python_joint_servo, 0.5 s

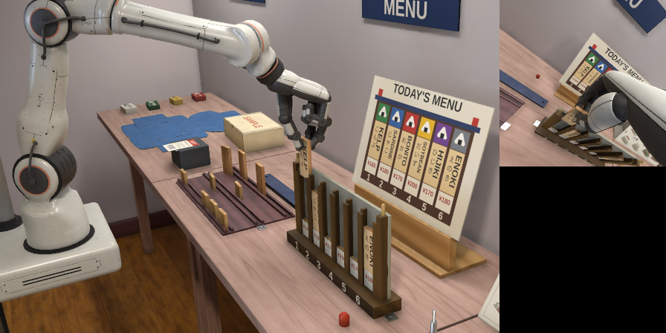R joints 29 9 97 15 50 -60, 638 -219 278, 4 -1 -100, 100 3 4, 5, tips 21 53 176, 33 80 178, 9 79 178, -15 61 79, -31 60 72. Torso joints 480. Base. Camera 25 -1405 732, 34 87 -36, 92 -39 -8
arm.servo_j([0.509, 0.151, 1.697, 0.268, 0.866, -1.045])
arm.gripper.move(0.005)
arm.move_thumb(0.021, 0.053, 0.176)
arm.move_index(0.033, 0.080, 0.178)
arm.move_middle(0.009, 0.079, 0.178)
arm.move_ring(-0.015, 0.061, 0.079)
arm.move_little(-0.031, 0.060, 0.072)
torso.move(0.480)
base.move(0.000, 0.000, 0.000)

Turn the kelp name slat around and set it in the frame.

arm.servo_j([0.508, 0.157, 1.722, 0.294, 0.831, -1.057])
arm.gripper.move(0.000)
arm.move_thumb(0.021, 0.068, 0.171)
arm.move_index(0.032, 0.072, 0.175)
arm.move_middle(0.008, 0.072, 0.175)
arm.move_ring(-0.014, 0.060, 0.079)
